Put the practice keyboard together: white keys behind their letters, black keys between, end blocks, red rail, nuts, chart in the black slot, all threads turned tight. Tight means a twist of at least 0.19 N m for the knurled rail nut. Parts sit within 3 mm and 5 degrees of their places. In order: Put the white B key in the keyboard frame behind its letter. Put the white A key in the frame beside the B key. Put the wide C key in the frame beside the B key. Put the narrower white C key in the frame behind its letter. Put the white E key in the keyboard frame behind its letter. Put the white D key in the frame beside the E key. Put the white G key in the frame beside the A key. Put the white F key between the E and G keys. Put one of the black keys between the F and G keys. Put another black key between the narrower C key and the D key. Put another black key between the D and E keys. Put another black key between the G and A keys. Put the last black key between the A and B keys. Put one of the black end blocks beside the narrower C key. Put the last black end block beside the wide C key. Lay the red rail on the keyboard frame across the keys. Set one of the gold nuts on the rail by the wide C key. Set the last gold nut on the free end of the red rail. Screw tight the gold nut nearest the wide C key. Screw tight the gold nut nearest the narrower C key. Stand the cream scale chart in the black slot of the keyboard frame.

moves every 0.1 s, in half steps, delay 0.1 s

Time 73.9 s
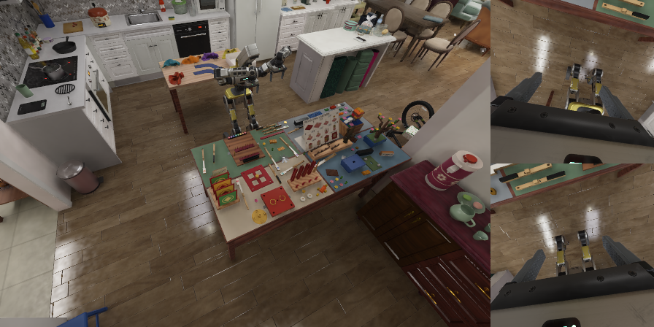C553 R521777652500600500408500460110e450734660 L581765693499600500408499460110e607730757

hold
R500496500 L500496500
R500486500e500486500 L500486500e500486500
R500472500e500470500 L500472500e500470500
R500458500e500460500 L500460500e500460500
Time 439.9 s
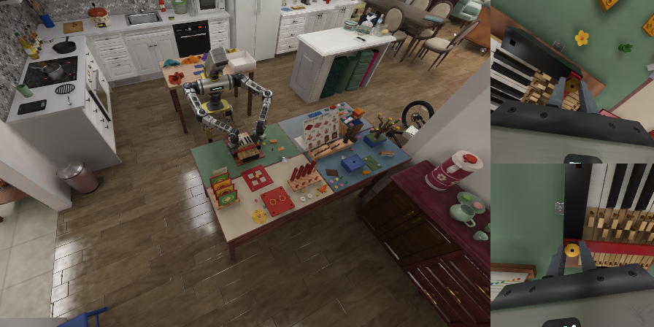C553 R485833528500600500584500554026e422762559 L537833551501600500560499420026e553758619

R500500500499610498500 L498500501502610499500
R500500500500610500500e500498500 L498500501503612501500e498496501
R500500500500610500500 L498500501503610501500
R500500500500610500500 L498500501503610501500
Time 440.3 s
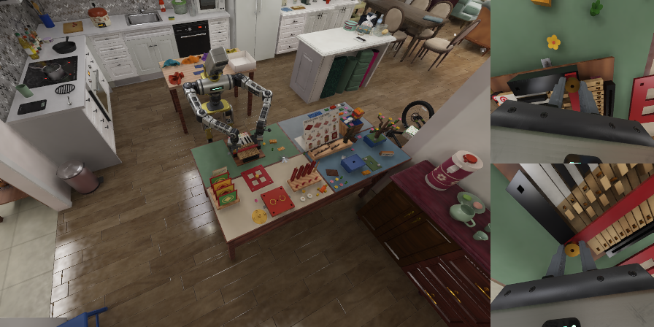C553 R485833528500600500597500475026e422762559 L537833551500600499481499402026e553758619

R500500500500610500500 L498500501503610501500e498496497
R500500500499612498500 L498500501503610498500
R500500500499612498500e501498497 L498500501503612498500
R500500500499606498500 L498500501503606498500
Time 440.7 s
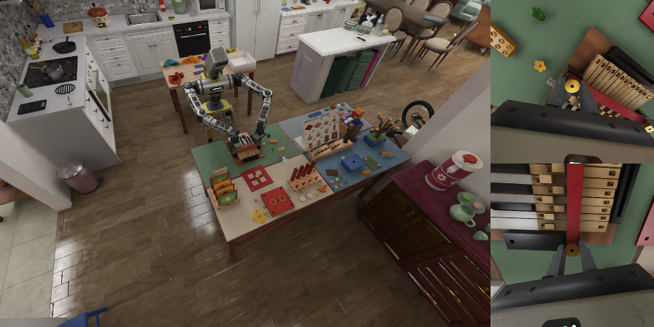C553 R485833528500600500546500411026e422763559 L537833551500600499415500447026e553758619

R500500500499578498500 L498500501503580498500
R500500500499552498500 L498500501503552498500
R500500500499540498500 L498500501502540499500
R500500500499536498500 L498500501502536499500
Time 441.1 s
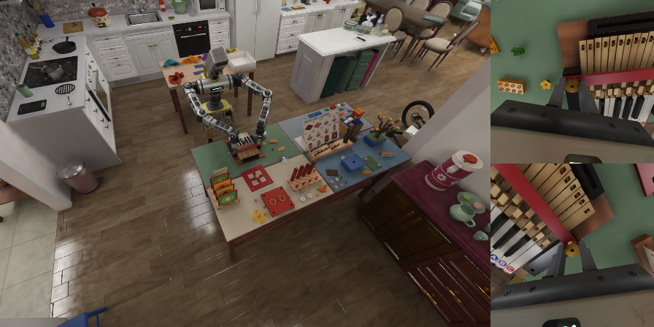C553 R485833528500600500494500400026e422763559 L537833551500600500400500499026e553758619

R500500500500536500500e497492499 L498500501502536499500e495492496
R500500500500542500500 L498500501501542497500
R500500500500566500500 L498500501501568497500
R500500500500594500500 L498500501502594499500
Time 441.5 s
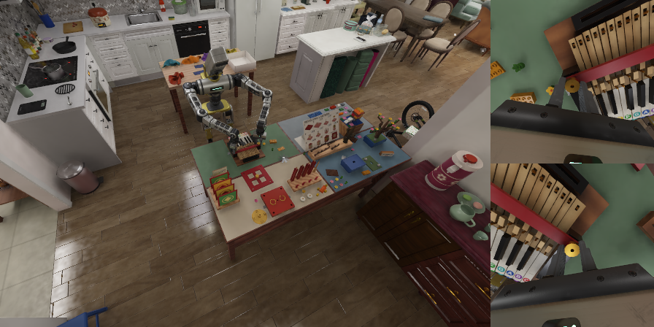C553 R485833528500600500462500407026e422762559 L537833551500600500405500531026e553758619

R500500500499608498500 L498500501502606499500
R500500500500610500500e497498499 L498500501501610497500e496496498
R500500500500610500500 L498500501501612497500
R500500500500610500500 L498500501502610499500
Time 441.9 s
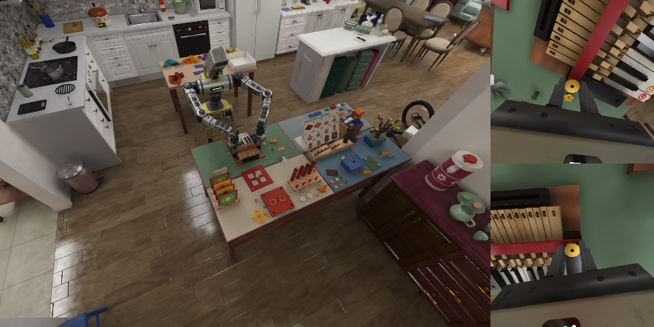C553 R485833527500600500407500462026e422763559 L537833551500600500456500590026e553758618

R500500500500612500500 L498500501502610499500e499496498
R500500500500606500500e500496500 L498500501500606500500
R500500500500580500500 L498500501500580500500
R500500500500552500500 L498500501500552500500
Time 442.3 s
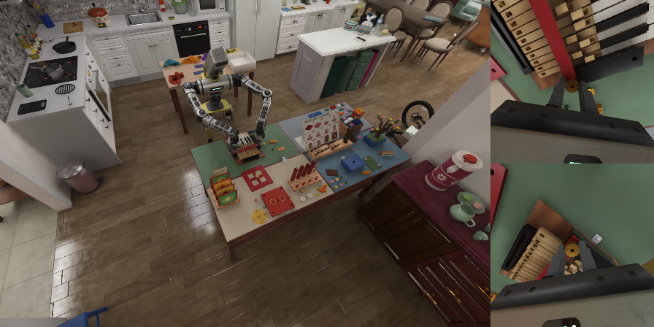C553 R485833527500600500408500539026e422763559 L537833551500600500533500594026e553757618

R500500500500540500500 L498500501500540500500
R500500500500536500500 L498500501502536499500
R500500500500536500500 L498500501502536499500
R500500500500542500500 L498500501502542499500
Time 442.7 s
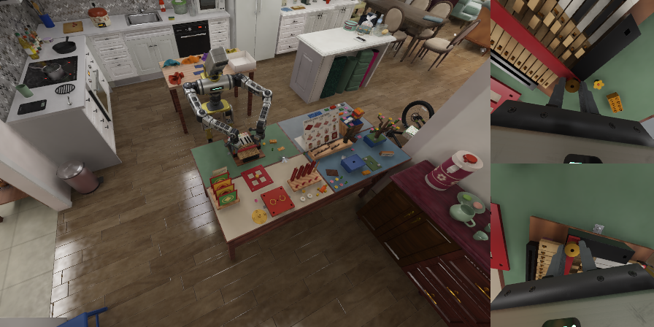C553 R485833527500600500424500565026e422763559 L537833551500600500560500580026e553758618

R500500500500566500500 L498500501502568499500
R500500500500594500500e500496500 L498500501503594501500e499496498
R500500500500608500500 L498500501502606499500
R500500500500602500500 L498500501502602499500
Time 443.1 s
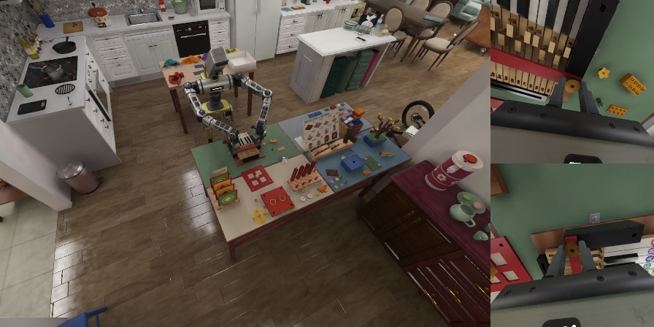C553 R485833528500600500472500596026e422763559 L537833551500600500594500535026e553757619

R500500500500564500500 L498500501502564499500
R500500500500524500500 L498500501502524499500
hold
hold
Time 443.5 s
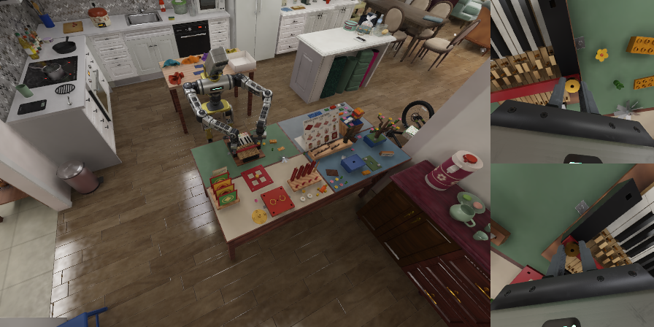C553 R485833528500600500511500599026e422763559 L537833551500600499600500496026e553758619

R500500500500466500510 L498500501502464499510
R500500500500430500508 L498500501502426499508e497494495
R500500500500408500500 L498500501502404499500
R500500500500396500500e500494500 L500498500499394498500
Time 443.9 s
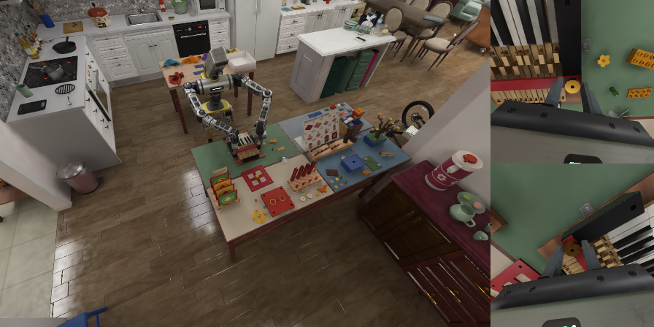C553 R485833528500600500477500597034e422763559 L536833551500600500595500531034e553757618

R500502500500390500500 L500500500500390500500
R500500500500390500500 L502500499500390500500
R500500500500390500500 L500500500500390500500e499500498
R500500500500390500500 L500500500500390500500
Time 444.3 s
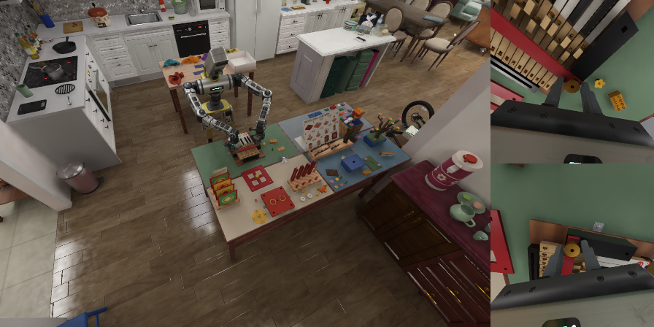C553 R485833528500600500413500549034e422763559 L536833551500600500542500591034e553758618

R500500500500390500500e502494499 L500500500499390498500e500496500
R500500500500390500500 L501500502499390498500
R500498500498390501500 L500498500498390501500
R500500500498390501500 L500500500498388501500e501500502
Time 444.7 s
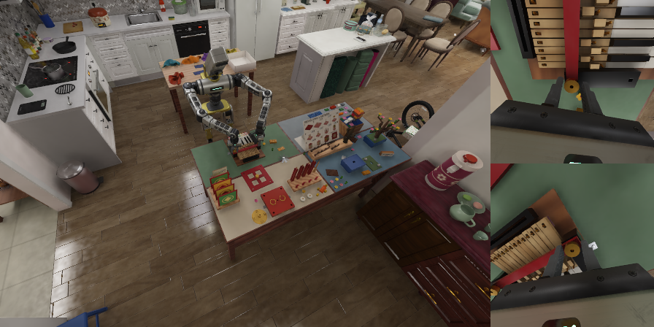C553 R485833528500600500405500469034e422763559 L536833551501600500461500592034e553758619

R500500500500388500500 L500502500500388500500
R500500500500388500500 L500500500500390500500
R500500500500390500500e503496501 L500500500500390500500e503498501
R500500500501390502500 L500500500500390500500
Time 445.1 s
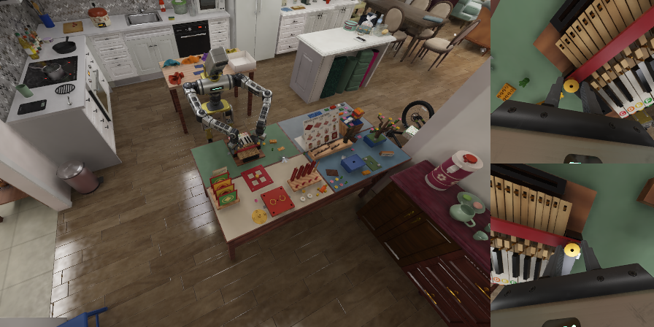C553 R485833528500600500460500408034e422763559 L536833551500600500406500533034e553758618

R500500500500390500500 L500500500499390498500
R500502500500390500500 L500500500499390498500e500498500
R500500500498390501500 L500498500498390501500
R500500500498390501500e502494499 L500500500498390501500
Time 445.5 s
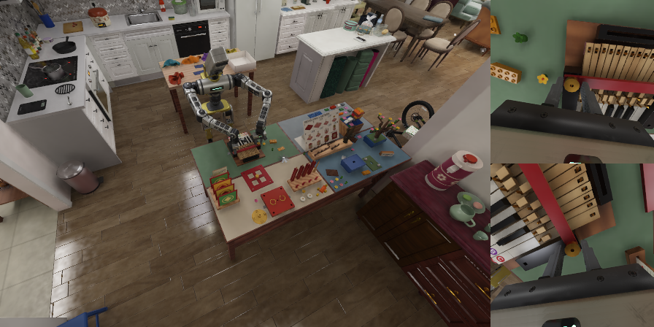C553 R485833528500600500540500409034e422763559 L536833551501600500412501452034e553758618

R500500500500390500500 L501502502500390500500
R500500500500390500500 L500500500500390500500e499498498
R500500500500390500500 L500500500497388499500
R500500500500390500500 L499500498497388499500
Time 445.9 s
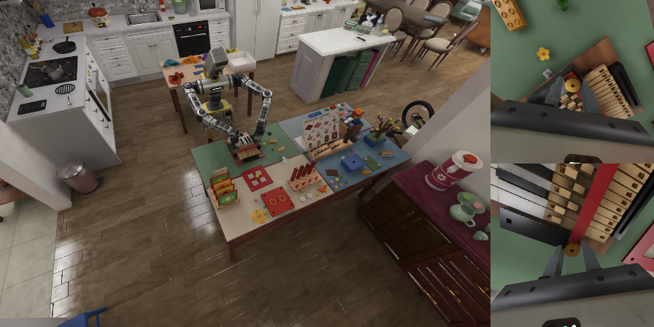C553 R485833528500600500595500468034e422762559 L536833551500600501476501403034e553758619

R500500500500390500500 L500500500500390500500e499500498
R499500498500388500500 L500500500500390500500
R500500500500388500500e502494499 L500500500499390498500
R500500500500398500500 L500500500500398500500
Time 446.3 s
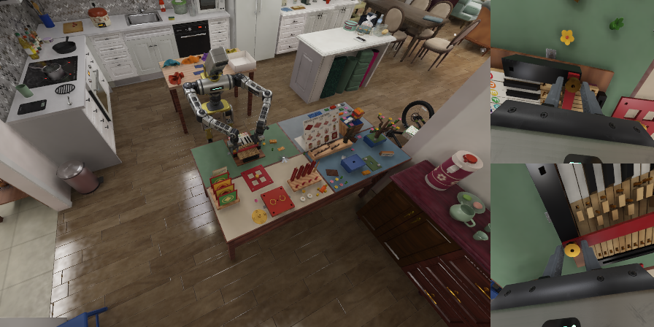C553 R485833528500600500587500549034e422762559 L536833551500600500556500417034e553759618

R500498500500436500500 L500500500498436501500
R500500500 L500500500
L500500500500496500500
R500500500500500500500
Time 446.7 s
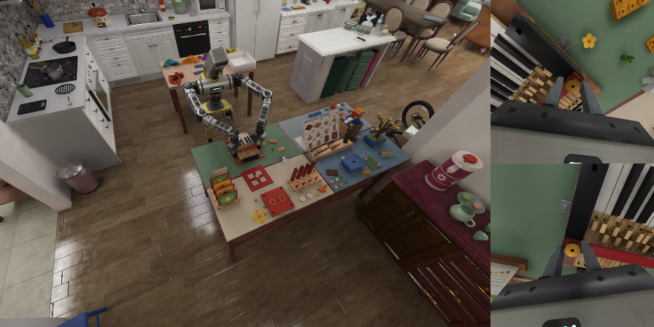C553 R485833528500600500562500579034e422762559 L536833551500600500584500445034e553759619

hold
R500500500500506500466 L500500500500508500466
R500500500500534500500 L500500500500536500500e500494500
R500500500500566500500 L498500501500568500500
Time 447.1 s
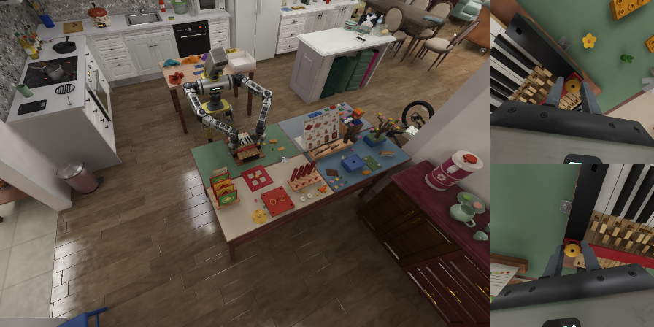C553 R485833528500600500565500576027e422762559 L537833551500600500581500441026e553759619

R500500500500590500500 L498500501500592500500
R500500500500604500500 L498500501503606501500e499496498
R500500500500610500500e502496499 L498500501503610501500
R500500500500610500500 L498500501502610499500
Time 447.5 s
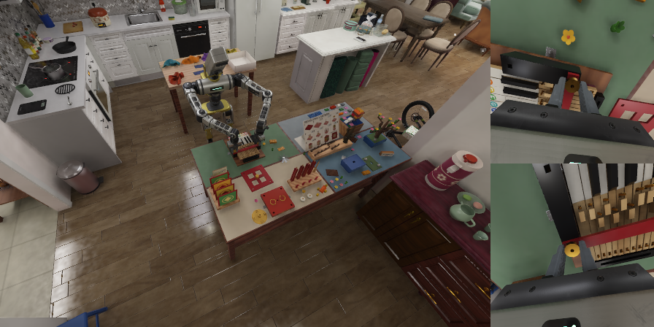C553 R485833528500600500599500516026e422762559 L537833551500600500523500403026e553758619

R500500500500610500500 L498500501502610499500
R500500500500612500500 L498500501503610501500
R500500500500612500500e502498499 L498500501503610498500e494496494
R500500500500606500500 L498500501503606498500
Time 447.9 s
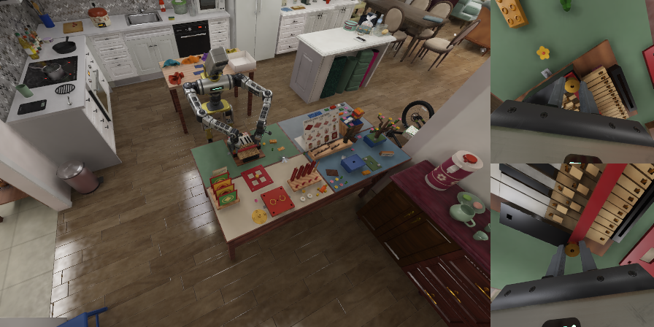C553 R485833528500600500578500437026e422763559 L537833551500600499444499417026e553758619

R500500500500578500500 L498500501503580498500
R500500500500552500500 L498500501503552498500
R500500500500540500500 L498500501503540498500
R500500500500536500500 L498500501503538498500
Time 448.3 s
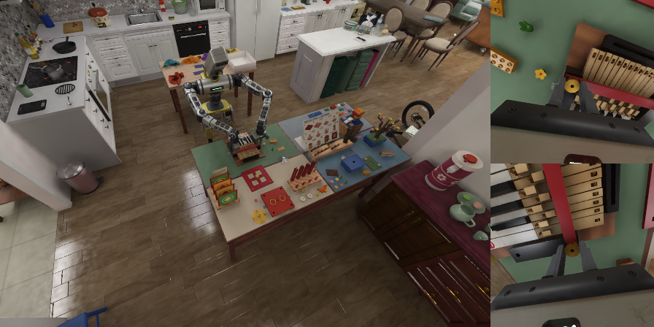C553 R485833528500600500534500406026e422763559 L537833551500600499409499458026e553758619

R500500500500536500500 L498500501503536498500
R500500500500542500500 L498500501503540498500e496494493
R498500501500566500500e499494498 L498500501503568498500
R498500501500594500500 L498500501503596498500
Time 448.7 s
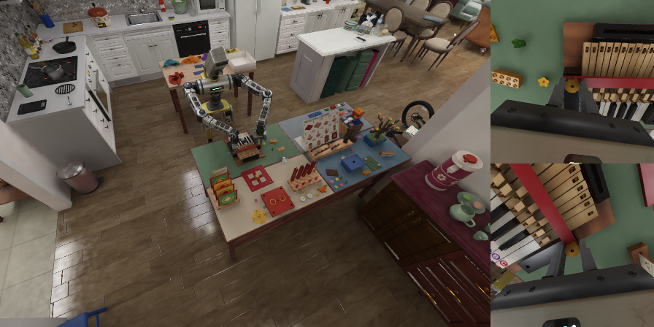C553 R485833528500600500503500400026e422763559 L537833551499600500401499489026e553758619

R498500501500608500500 L498500501501608497500
R498500501500606500500 L498500501501604497500
R498500501500580500500 L498500501501578497500e499494498
R498500501500552500500e497492499 L498500501501552497500
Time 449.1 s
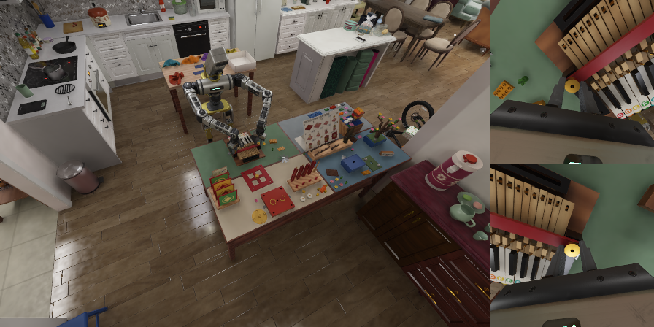C553 R485833527500600500433500426026e422763559 L537833551499600500420499561026e553758618

R498500501500538500500 L498500501501540497500
R500500500500536500500 L498500501501538497500
R500500500500536500500 L498500501499536498500
R498500501500536500500 L498500501499536498500
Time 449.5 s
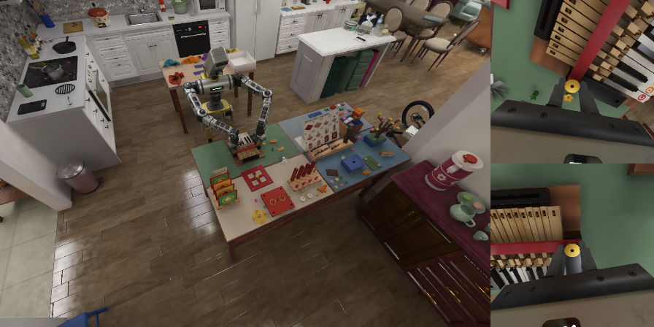C553 R485833527500600500414500449026e422763559 L537833551500600500443500582026e553758618

R498500501500536500500 L498500501500536500500
R498500501500536500500 L498500501500536500500
R500500500500536500500 L498500501500536500500
R500500500500536500500 L498500501500536500500
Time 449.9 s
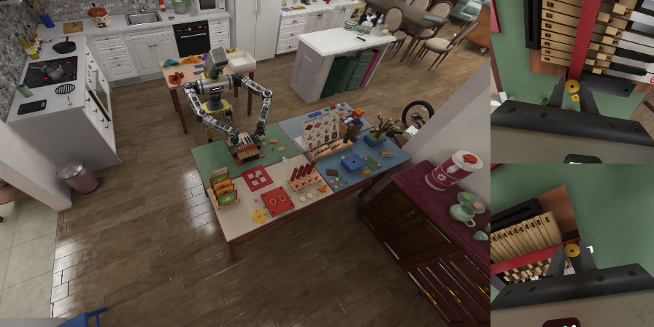C553 R485833527500600500403500475026e422763559 L537833551500600500468500595026e553758618

R500500500500536500500 L498500501500536500500
R500500500500536500500 L498500501500536500500
R500500500500536500500 L498500501500536500500e500492500
R500500500500536500500 L498500501500536500500
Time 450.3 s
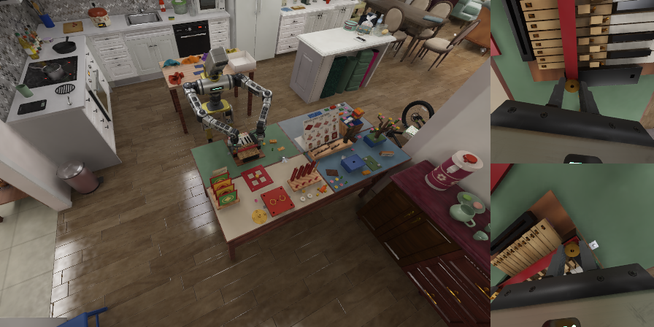C553 R485833527500600500400500502026e422763559 L537833551500600500495500600026e553758618

R500500500499536498500 L498500501500536500500
R500500500499538498500 L498500501500536500500
R500500500500536500500 L498500501500536500500
R500500500500540500500e502494499 L498500501500542500500
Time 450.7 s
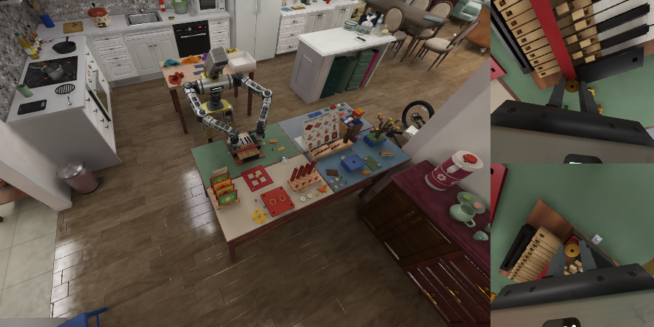C553 R485833527500600500405500530026e422763559 L537833551500600500522500597026e553758618

R500500500499568498500 L498500501502568499500
R500500500499596498500 L498500501502594499500e499496498
R500500500499608498500 L498500501502606499500
R500500500499610498500 L498500501502610499500
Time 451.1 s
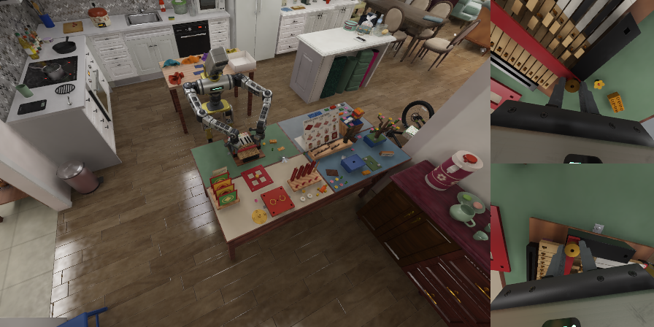C553 R485833527500600500436500577026e422763559 L537833551500600500571500570026e553757618

R500500500500610500500e500496500 L498500501502612499500
R500500500500602500500 L498500501502604499500
R500500500500564500500 L498500501502564499500
L498500501502522499500
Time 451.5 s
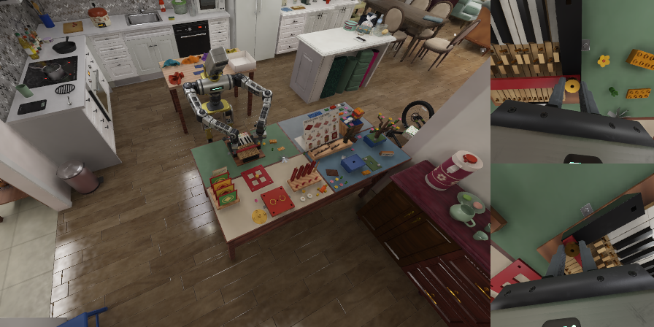C553 R485833528500600500507500600026e422763559 L537833551500600500600500501026e553758619

R500500500500504500500
hold
hold
R500500500500466500510 L498500501502464499510e498492497
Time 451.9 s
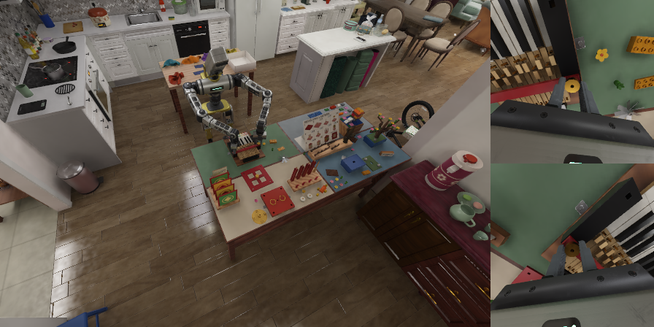C553 R485833528500600500511500599026e422763559 L537833551500600500600500496026e553758619

R500500500500430500508 L498500501502428499508
R500500500500408500500 L498500501501404497500
R500500500500396500500 L500500500499394498500
R500500500500392500500e497496499 L500500500500390500500e496496498
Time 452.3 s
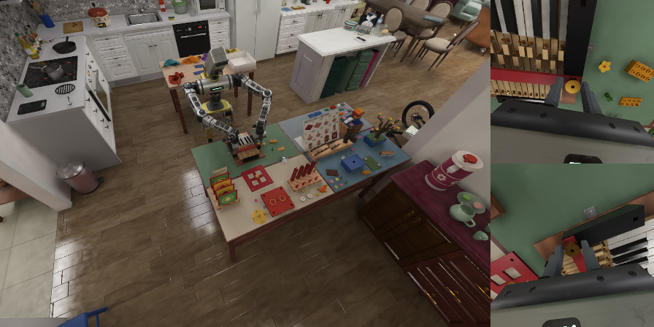C553 R485833528500600500458500591034e422764559 L536833551500600500587500549034e553758618

R500500500500390500500 L503500501500390500500
R500500500500390500500 L502498499499390498500
R500500500500390500500 L500500500500390500500
R500500500500390500500e499496498 L500500500498388501500e498498501
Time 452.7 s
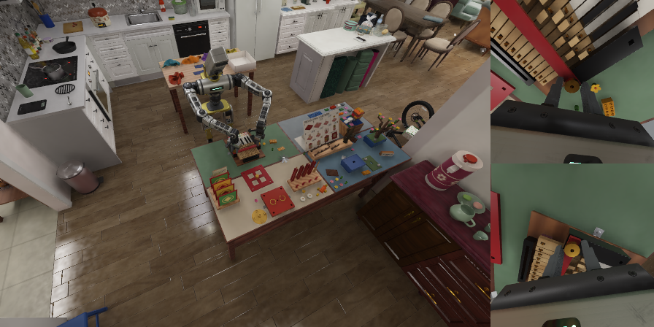C553 R485833528500600500405500531034e422763559 L536833551501600500522500597034e553758618

R500500500500390500500 L500500500500388500500
R500500500500390500500 L500500500500390500500
R500500500500390500500 L500502500499390498500e499500498
R500500500500388500500 L500500500499390498500
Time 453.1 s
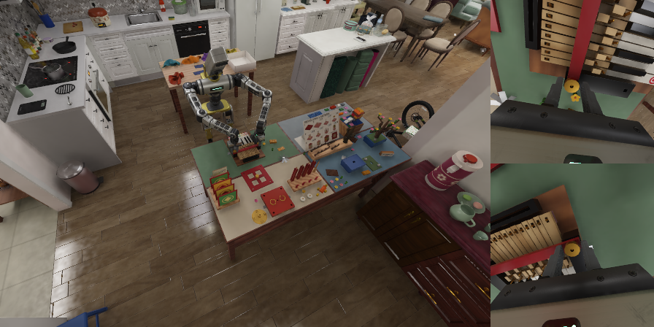C553 R485833528500600500413500450034e422763559 L536833551500600501442500582034e553758618

R500500500500388500500e500494500 L500498500498390501500
R500500500500390500500 L501500502498390501500
R502500499498390501500 L500500500500390500500e499498498
R500500500498390501500 L500500500500390500500
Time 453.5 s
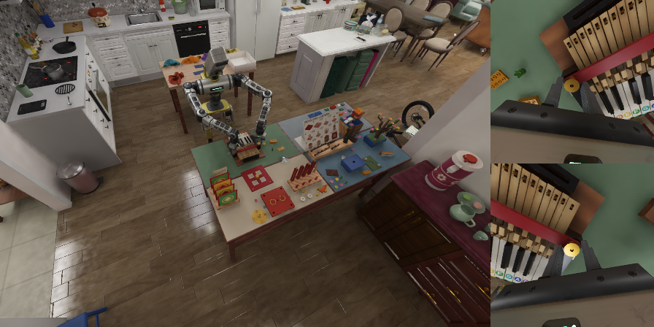C553 R485833528500600500479500402034e422763559 L536833551500600500401500512034e553758618

R500500500500390500500 L499500498497390499500
R500500500500390500500e500496500 L500500500500390500500e500498500
R500500500500390500500 L500500500500390500500
R500500500500390500500 L500500500497388499500
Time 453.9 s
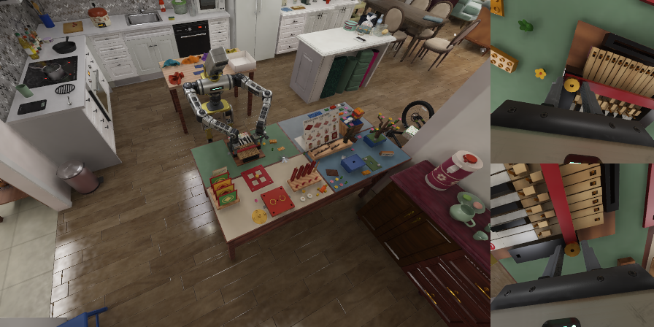C553 R485833528500600500558500419034e422762559 L536833551500600501424501435034e552758618

R500500500500390500500 L498500501498388501500e502502503
R500500500500390500500 L500498500500390500500
R500500500500390500500 L500500500500390500500
R500502500498388501500e502496499 L500502500500390500500e500498500
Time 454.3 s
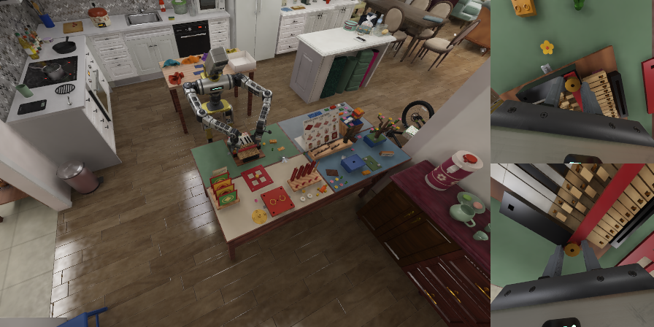C553 R485833528500600500599500488034e422763559 L536833551500600501497501400034e553759618

R500500500498388501500 L501500502499390498500
R500498500500390500500 L500498500499390498500
R500500500500398500500 L500500500498398501500
R500500500500436500500 L502502499498436501500e501498502
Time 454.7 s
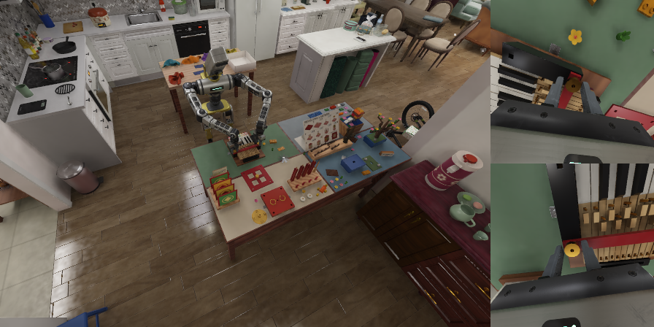C553 R485833528500600500576500565034e422763559 L536833551500600501572500430034e553759619

R500500500 L500500500500476500500
hold
R500502500500500500500
hold
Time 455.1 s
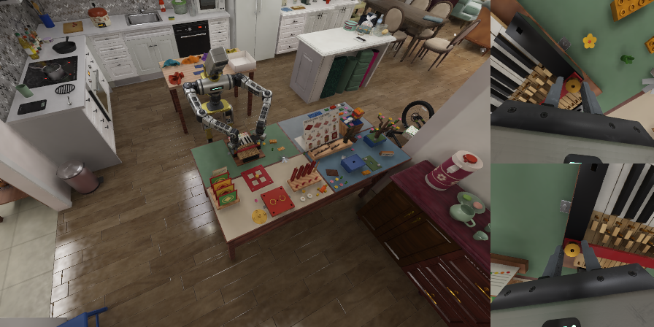C553 R485833528500600500562500578034e422763559 L536833551500600501584500446034e553758618

R500500500500506500466 L500500500500508500466
R500500500500542500500 L500500500500546500500
R500500500500580500500e502494499 L500502500500586500500
R500500500500598500500 L498500501500604500500
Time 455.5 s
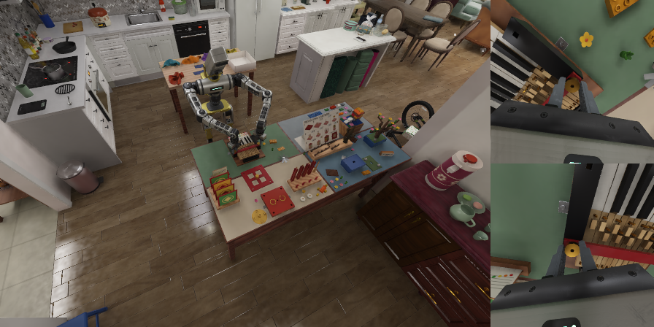C553 R485833528500600500577500563026e422762559 L537833551501600500569500428026e553759619

R500500500500600500500 L498500501503606501500e498498497
R500500500500600500500 L498500501503606501500
R500500500500602500500 L498500501502608499500
R500500500500602500500 L498500501502608499500e500494500
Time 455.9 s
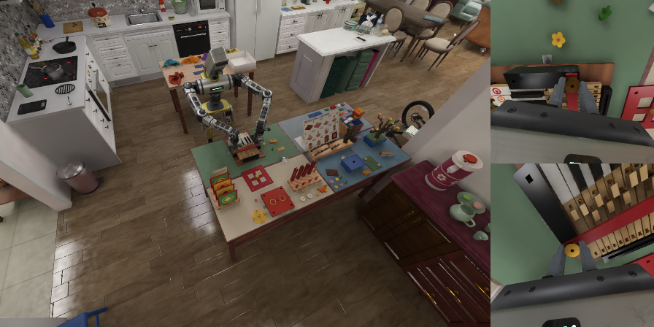C553 R485833528500600500600500493026e422763559 L537833551500600500496500400026e553759619

R500500500499596498500 L498500501503602501500
R500500500499572498500e496494498 L498500501503576501500
R500500500500546500500 L498500501502550499500
R500500500499536498500 L498500501502538499500
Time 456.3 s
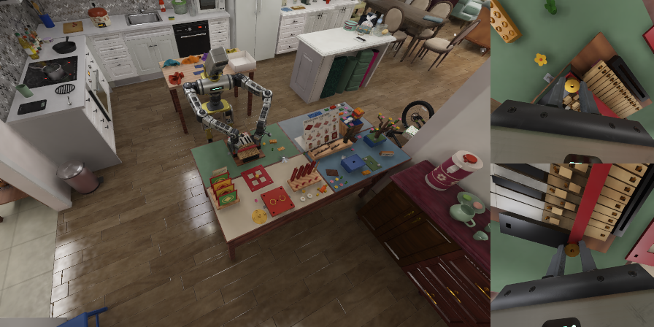C553 R485833528500600500577500436026e423762559 L537833551500600499436499423026e553758619

R500500500499534498500 L498500501502534499500
R500500500500532500500 L498500501502534499500
R500500500499536498500 L498500501503540498500
R500500500499560498500 L498500501503566498500
